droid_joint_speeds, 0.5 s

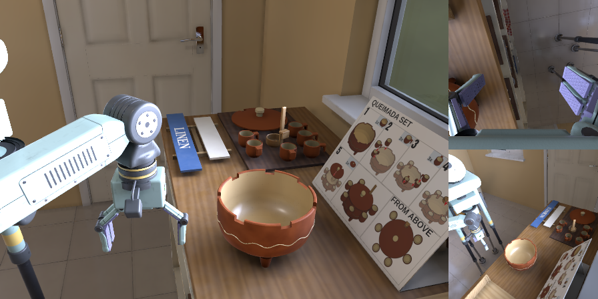R joints 85 109 -61 129 -58 101 137, 529 -85 140, 0 -3 -100, -100 -7 0, 120. Torso joints 607. Base. Camera 676 -638 629, -1 88 -47, 100 1 1

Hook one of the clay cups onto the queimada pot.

[0.01, 0.00, 0.00, 0.00, 0.00, 0.00, 0.00, 0.00, 0.000, 0.022, 0.156, 0.119]
